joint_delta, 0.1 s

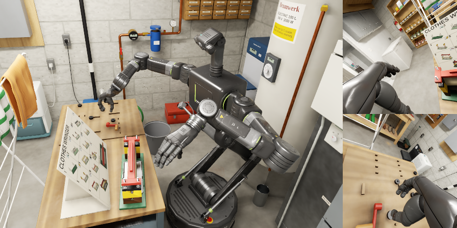R joints 101 61 -95 109 56 -94 98, 513 -352 114, 0 0 -100, 63 -78 0, 38, tips 15 20 124, 23 73 125, 6 74 126, -10 40 66, -22 39 60. L joints 94 72 -62 125 55 -85 59, 495 332 273, 34 7 -94, -92 -18 -34, 96, tips 15 12 123, 21 -106 124, 4 -106 125, -13 -107 122, -28 -104 102. Torso joints 241. Base. Camera 839 894 881, -44 -72 -54, -86 51 3

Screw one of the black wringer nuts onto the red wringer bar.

R479557500473480536467499t500500500i500500500m501500499r500500500l501501499 L498500499500498502501500 T501
